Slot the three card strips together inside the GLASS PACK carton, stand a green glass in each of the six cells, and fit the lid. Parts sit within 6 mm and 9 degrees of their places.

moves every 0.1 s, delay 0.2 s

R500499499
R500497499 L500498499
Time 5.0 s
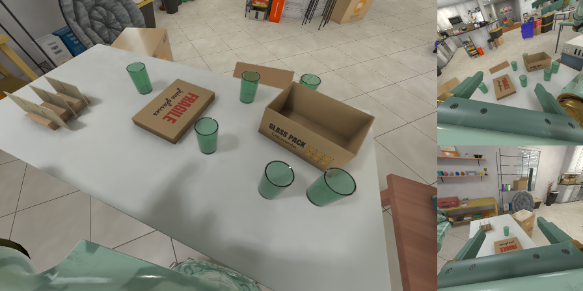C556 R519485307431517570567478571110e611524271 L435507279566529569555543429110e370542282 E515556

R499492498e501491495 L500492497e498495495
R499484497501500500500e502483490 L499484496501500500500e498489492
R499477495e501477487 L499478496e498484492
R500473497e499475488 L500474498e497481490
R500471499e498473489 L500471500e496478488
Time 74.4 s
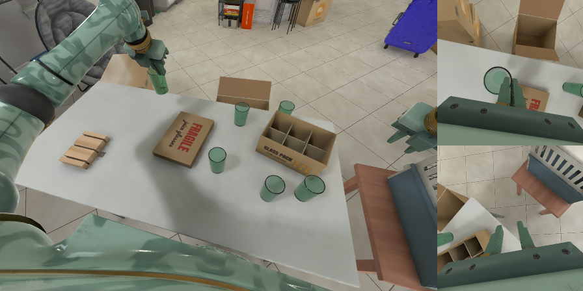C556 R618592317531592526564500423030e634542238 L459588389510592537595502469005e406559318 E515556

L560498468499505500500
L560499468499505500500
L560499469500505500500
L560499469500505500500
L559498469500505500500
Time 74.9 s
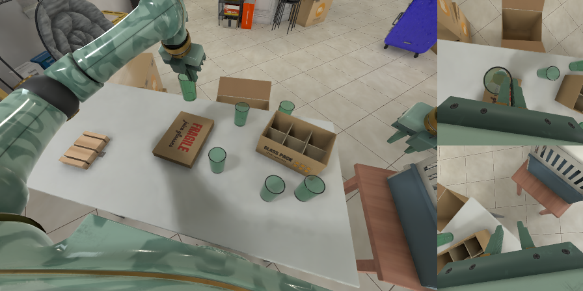C556 R618592317531592526564500423030e634542238 L490586373512592536592503460005e420558323 E515556

L559498469500505500500
L558498469500505500500
L558499469500505500500
L559499468500505500500
L559499469500505500500e552498495
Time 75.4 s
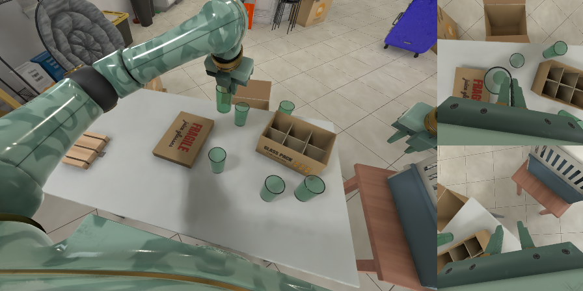C556 R618592317531592526564500423030e634542238 L520586357515592535588504452005e443556327 E515556

L556500470500505500500e551500491
L551502473500505500500
L539503479
L526505485500502499500
L514505493
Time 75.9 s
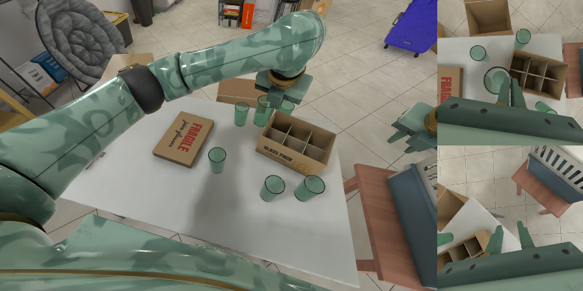C556 R618592317531592526564500423030e634542238 L547587343517593534584505446005e467555323 E515556

L505505497500501500500
L501503499
hold
hold
hold
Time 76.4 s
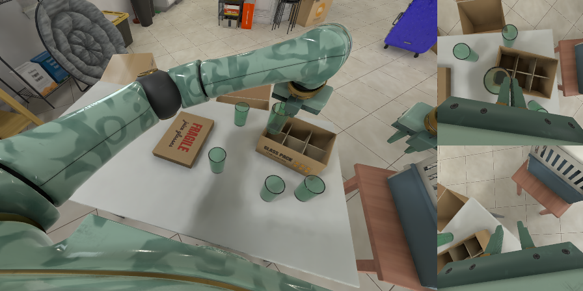C556 R618592317530592526564500423030e634542238 L551589341518592534583504445005e471556321 E515556

hold
L502504496501500499500
L504511493
L504523494
L502532497
L500540499
L499540499
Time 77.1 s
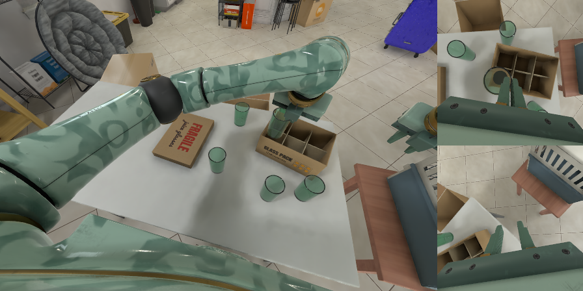C556 R618592317530592526564500423030e634542238 L553596339519592534583504444005e471561320 E515556

L499534499
L499525499
L499516500
L499509500
L500503499
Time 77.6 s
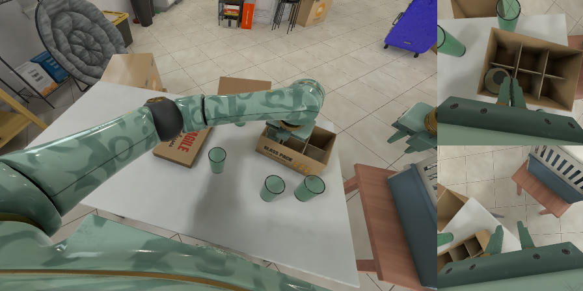C556 R618592317530592526564500423030e634542238 L553614338519592534583504444005e470570317 E515556

L500501499
hold
hold
R499504494499504500500 L500501500500500499510
R497508488499508500500 L500500500500500499509
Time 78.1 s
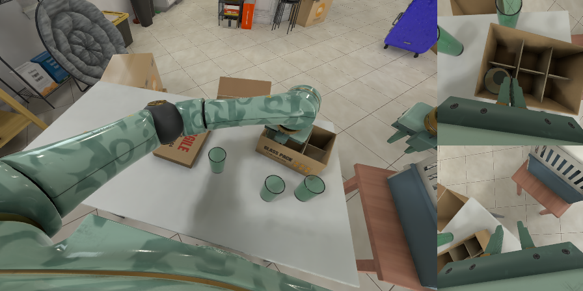C556 R618592317530592526564500423030e634542238 L553614338519592535583504444005e470570317 E515556

R496513479499514500500
R495516473500517500500
R495516475499516500500 L499499499
R496512481499513500500 L499498499
R497507488499508500500 L499491500
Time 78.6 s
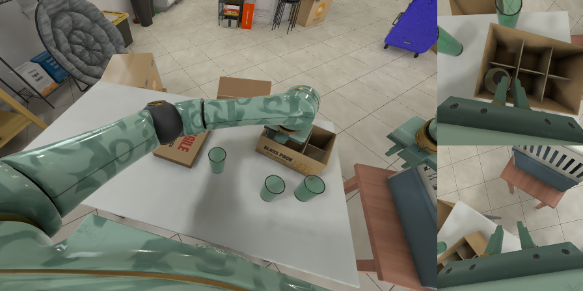C556 R616600306536592516543499410030e634543236 L553615338520592535583503444014e469570317 E515556

R499504492500504500500 L500482500
R499502496500502500500 L500472500
L499467500
L493468501500498501500
L483474504500496501500
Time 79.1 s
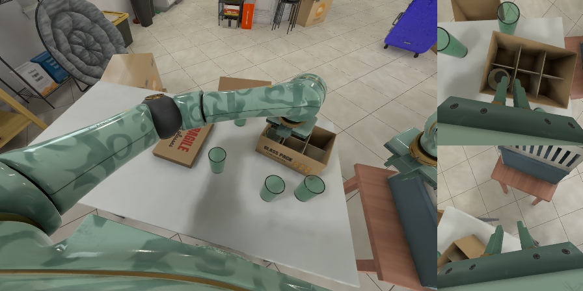C556 R615601303537592514537499407030e635544235 L552603339520592535583503445014e469565319 E515556

L467481507500492500500
L451487511500489500500
L441492514500486500500e452498512
L437496515500485500500e449499509
L435498514500485500500e447497506
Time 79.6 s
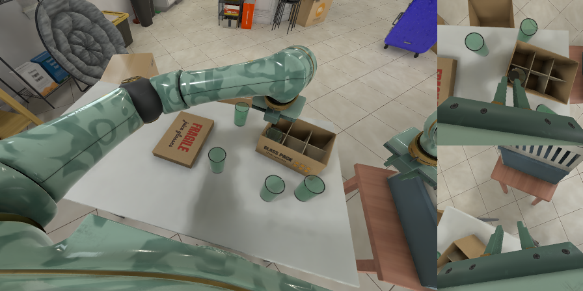C556 R615601303537592514537499407030e635544235 L534595343514592538591503458014e455561325 E515556

L435499514500485500500e446495502
L435499514500484500500e447494498
L435499514500484501500e448493495
L435499514500484501500e449492492
L435499514500485500500e449494487
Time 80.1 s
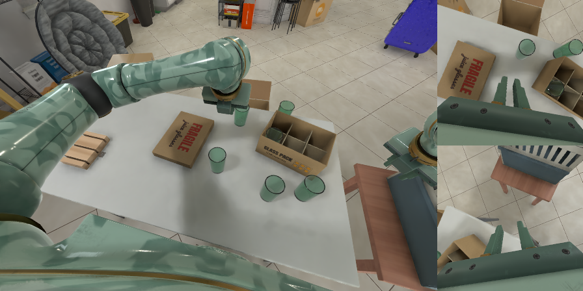C556 R615601303537592514537499407030e635544235 L498594352503591541599503486014e427559325 E515556

L435498514500485500500
L434498514500484501500
L435498514500484500500
L437498513500485500500
L440498512500486500500
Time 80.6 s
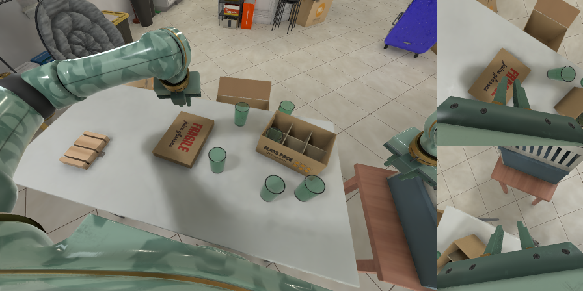C556 R615601303537592514537499407030e635544235 L468593358494591541599502511014e402555316 E515556

L446498511500487500500
L459499508500490500500
L472499506500493501500
L483499504500496501500
L490499502
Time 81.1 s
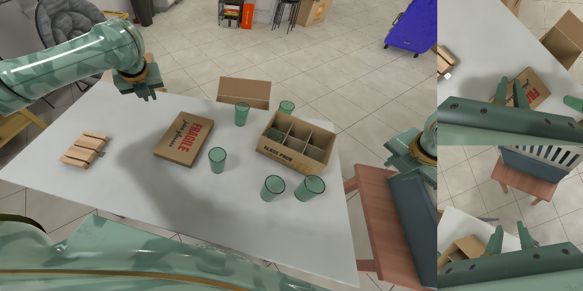C556 R615601303537592514537499407030e635544235 L443593364486591539595502530014e388552307 E515556

L496499500500499500500
L499499500
hold
hold
hold
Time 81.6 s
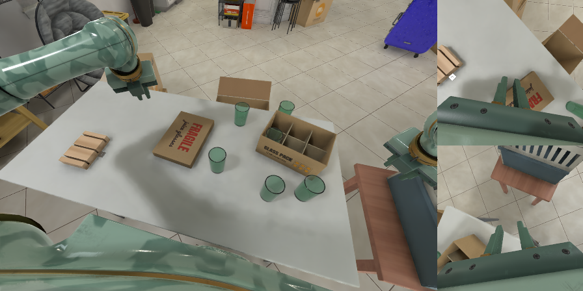C556 R615601303537592514537499407030e635544235 L440593364485591538595502533014e387551306 E515556

B500505498
B499514496
B499525493
B499535490
B499543487
B498550485
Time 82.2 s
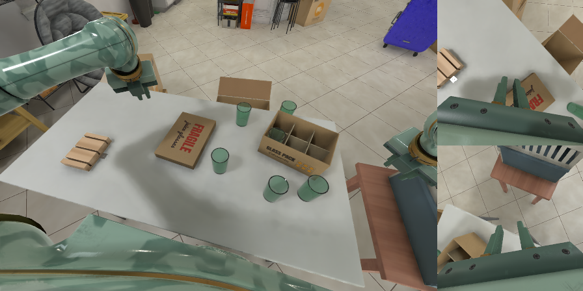C556 R615601303537592514537499407030e634544235 L440593364485591538595502533014e387551306 E515556

B498554484
B498556484
B498557484
B498555484
B499551485
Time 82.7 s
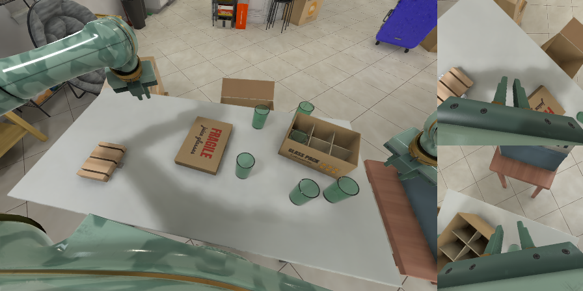C556 R615601303537592514537499407030e635544235 L441593364485591538595502533014e387551306 E515556

B499545487
B499538489
B499528491
B499518494
hold
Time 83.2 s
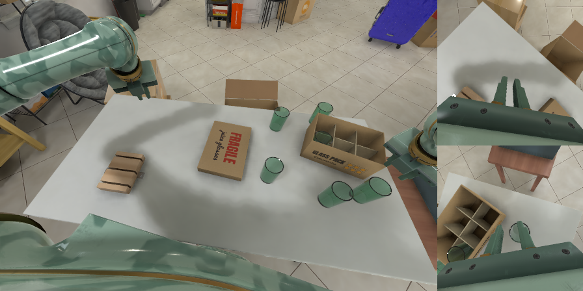C556 R615601303537592514537499407030e635544235 L441593364485591538595502532014e388551305 E515556

hold
L501499499
hold
hold
E498499
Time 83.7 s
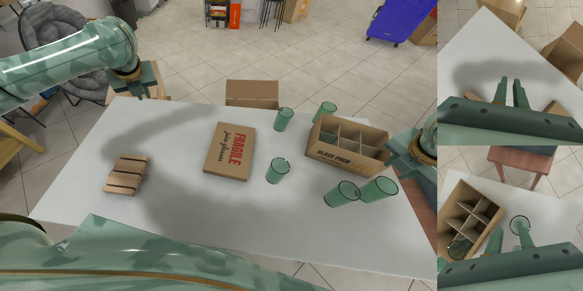C556 R615601303537592514537499407030e634544235 L440593364485591538595502533014e386551306 E515556

E481494
E452486
E422476
E405471
E410472
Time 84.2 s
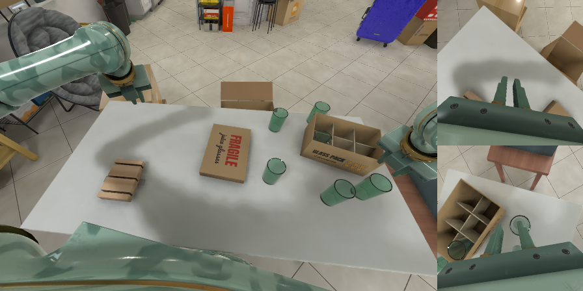C553 R604602319534592519551499414030e633544254 L422593353479591535589502546014e378552287 E506553

E436481
hold
hold
hold
hold
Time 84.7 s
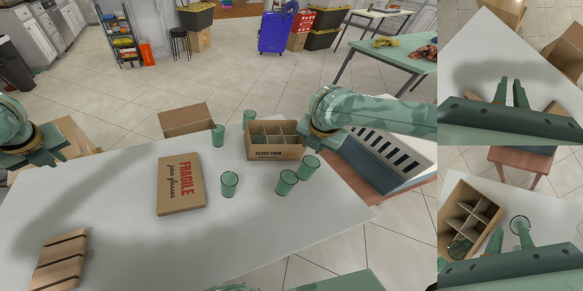C547 R572603346527592529576499434030e621546295 L389595321469591527569502572014e368553245 E488547

hold
hold
R499506500
R498513500
R498521499
R498524499
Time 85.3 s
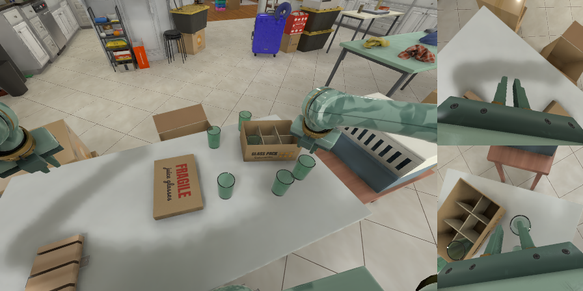C547 R571606347526592529576499435030e620547296 L389595321469591527569502572014e368553244 E488547

R499522500
R500517500
R500511499
R500506499
R500503500
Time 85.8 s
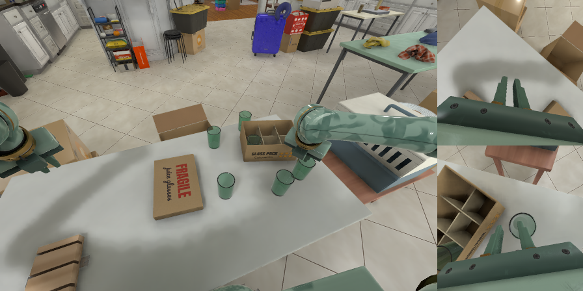C547 R571616346526592529576499435030e619551296 L389595321469591527569502572014e368553244 E488547

R500501500
hold
hold
R500499499500500501470
R500498500
hold
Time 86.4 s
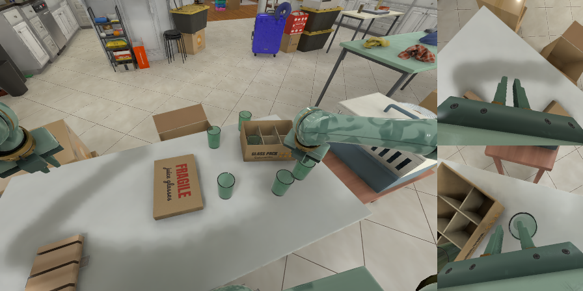C547 R571617346526592529576499435024e619551296 L389595321469591527569502572014e368553244 E488547

hold
R500499499
R500498499
R500492500
R500482500
R500467500
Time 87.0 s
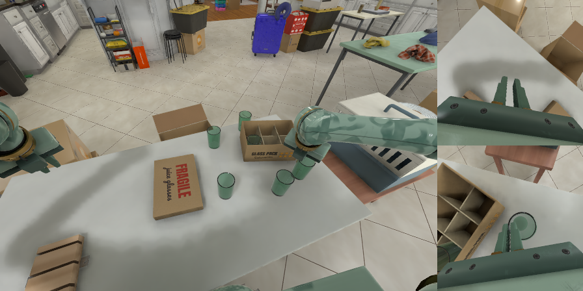C547 R571616347526592529576499435004e619551296 L389595321469591527569502572014e368553244 E488547

R500454501
R498447505500498499500
R496447512500497499500
R493459522499495500500
R491474530499493500500
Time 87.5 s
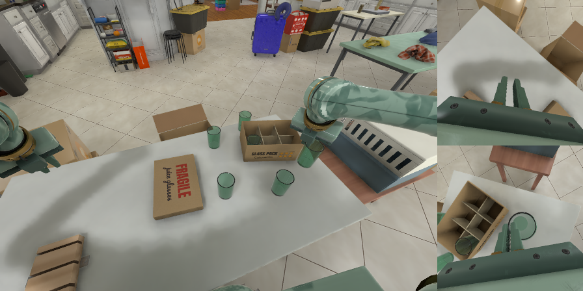C547 R570594349525592529577499437004e619543297 L389595321469591527569502572014e368553244 E488547

R491488527500493500500
R493495522500495500500
R493499523500494499500
R492501528500493499500
R492504526500494500500
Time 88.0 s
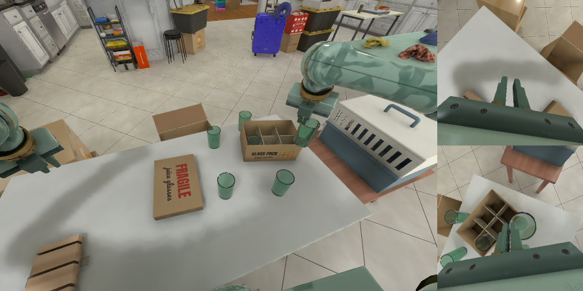C547 R566587363522593530584498445004e613542304 L389595321469591527569502572014e368553244 E488547

R493506519500495500500
R497506510
R499506504
hold
hold
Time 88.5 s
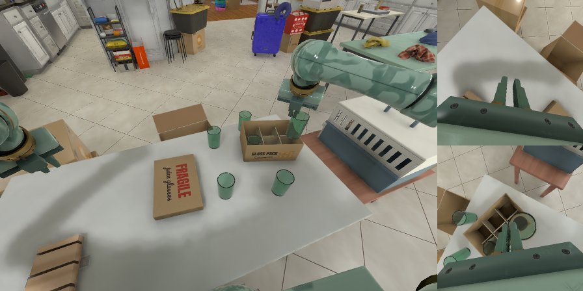C547 R563590371520593532587497452004e608545308 L389595321469591527569502572014e368553244 E488547

hold
R500506499501499501500
R501514499502498501500
R501526498502499500500
R501535499e502511497
R500540499
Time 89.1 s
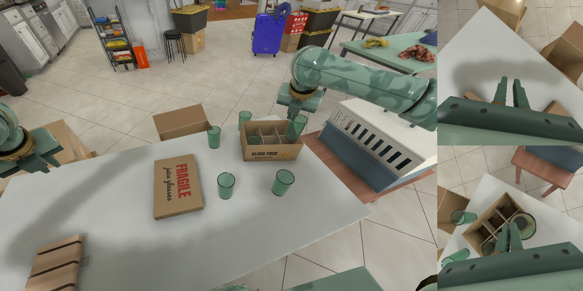C547 R563594371519592534588499453004e609548307 L389595321469591527569502572014e368553244 E488547

R500538499
R500531499
R500522499
R500514499
R500508499
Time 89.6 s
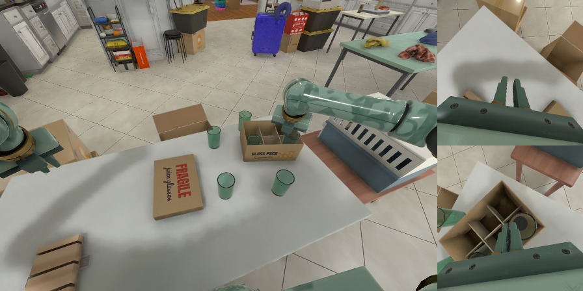C547 R563614371519592534588499453004e608554306 L389595321469591527569502572014e368553244 E488547

R500503500
hold
hold
R501500499500500500510
hold
hold
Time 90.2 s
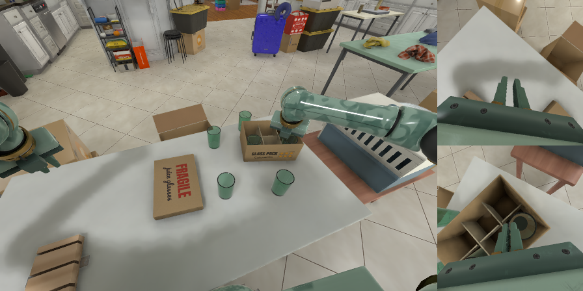C547 R563616371519592534588499453014e608555306 L389595321469591527569502572014e368553244 E488547

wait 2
R500498500
R500491500
R499482500
R499471500
R498466499
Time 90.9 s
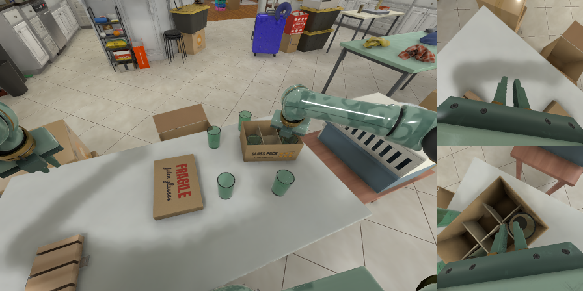C547 R563613371519592534588499453014e608554306 L389595321469591527569502572014e368553244 E488547

R492468496500499500500
R483476492500498500500
R470485486500496500500
R461493482500495500500
R465498483500495500500
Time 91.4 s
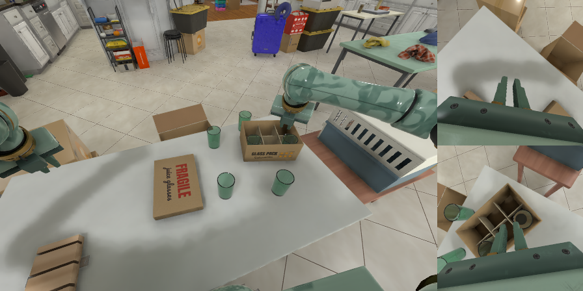C547 R556599368518592535590499455014e607549308 L389595321469591527569502572014e368553244 E488547

R473500487
R476501488499497501500
R471502484499496501500
R461503477500494500500
R452503469500493500500
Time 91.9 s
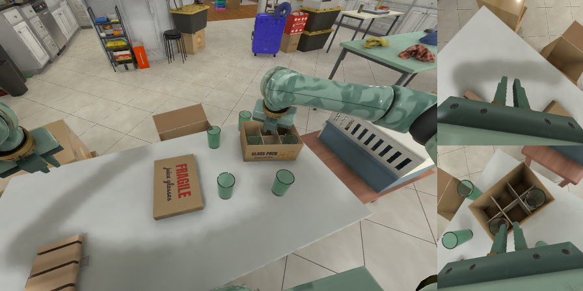C547 R538599359515592536593500463014e599549313 L389595321469591527569502572014e368553244 E488547

R450503464500493500500
R454503463500494500500
R465503468500495500500
R475502475500496501500
R480501480499496501500
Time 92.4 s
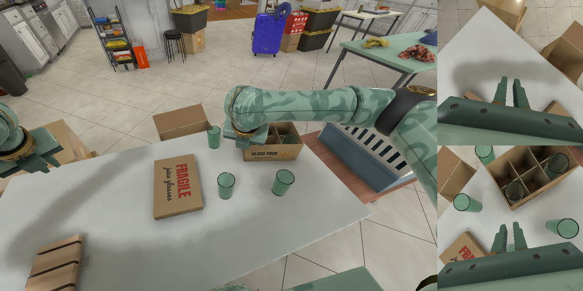C547 R516601342511592538596499473014e584548320 L389595321469591527569502572014e368553244 E488547

R480502479499497500500
R474504473500496500500
R470507468500495500500
R474509472500496500500
R483510481500497500500
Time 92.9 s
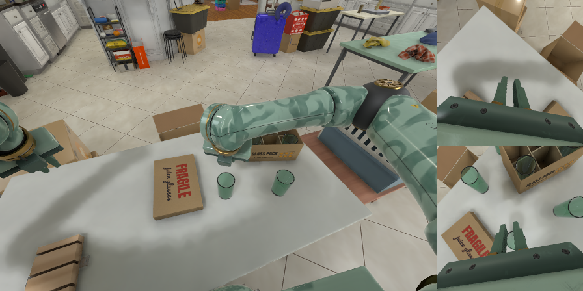C547 R503603329508592538598499480014e571547323 L389595321469591527569502572014e368553244 E488547

R491510490
R497508496
R499504499499500501500
hold
hold
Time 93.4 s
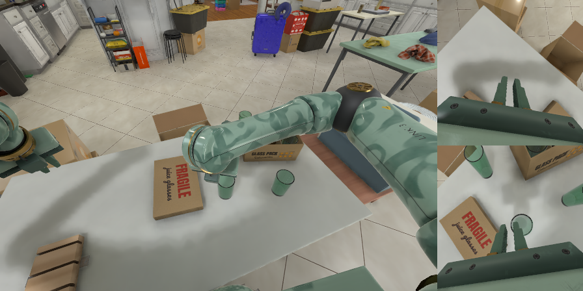C547 R500607325507592538598500482014e565550324 L389595321469591527569502572014e368553244 E488547

hold
R501507500500500499516
R501515500
R501520499
R501519499501500500500
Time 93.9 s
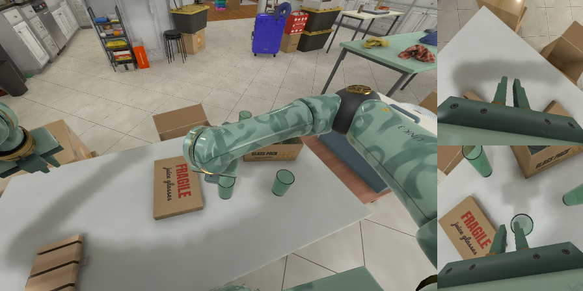C547 R500610326508592538598499482030e565552324 L389595321469591527569502572014e368553244 E488547

R500514499
R500509499
hold
hold
hold
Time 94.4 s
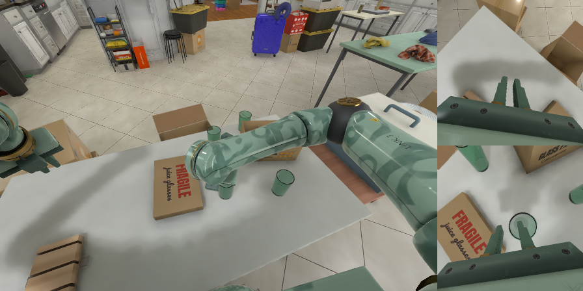C547 R500617325508592539598499482030e565557323 L389595321469591527569502572014e368553244 E488547

R500499500500500500470
hold
R500499500
hold
hold
R500497500
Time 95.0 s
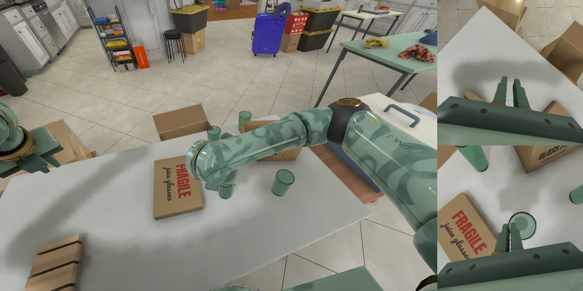C547 R500617325508592539598499482004e565557323 L389595321469591527569502572014e368553244 E488547

R500490499
R500480499
R501463499
R502449501e503463504
R509445509
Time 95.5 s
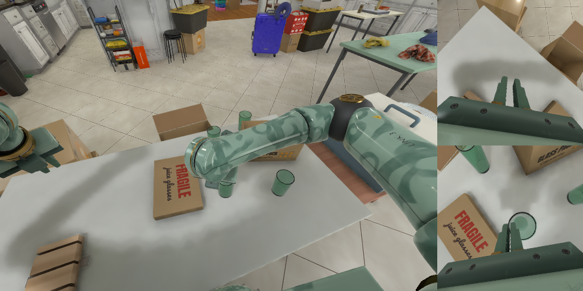C547 R500611325508592538598499482004e565550324 L389595321469591527569502572014e368553244 E488547

R518451518500501500500
R529465528
R535479534500501500500
R530490530500501499500
R523496522500501499500
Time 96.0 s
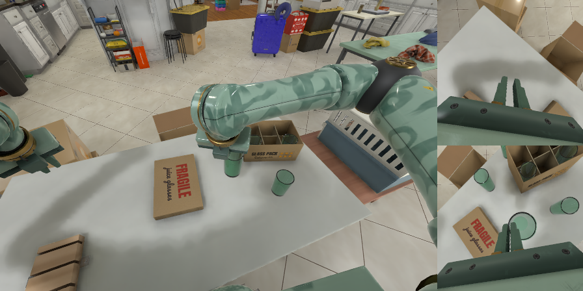C547 R509589334508592538598500481004e579538322 L389595321469591527569502572014e368553244 E488547

R521499521
R526499526500501500500
R535499534e527514489
R543499542500502499500
R547499545
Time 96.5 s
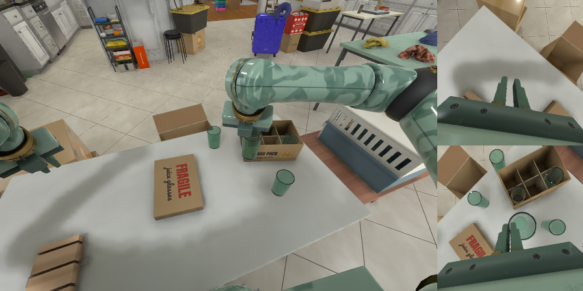C547 R524587350509592537598499480004e591542318 L389595321469591527569502572014e368553244 E488547

R545498544
R538498537500501500500
R529498528
R522498522501501499500
R520499520501501499500
